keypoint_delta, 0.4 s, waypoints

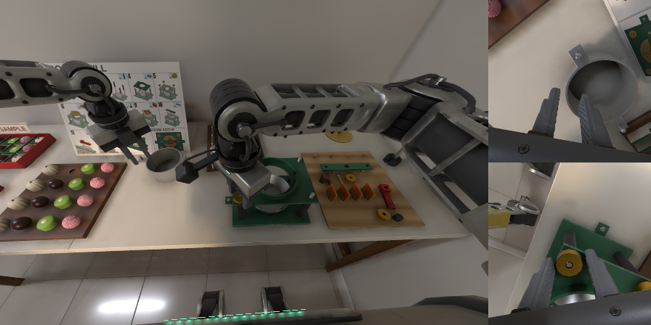R -8 320 182, 1 100 0, -64 1 77, 39. L -296 340 318, 0 100 1, 70 0 71, 25. Base. Camera 1294, 0 75 66, 100 0 0

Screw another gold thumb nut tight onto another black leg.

R501500499520500546477500458 L500500500 B500500500
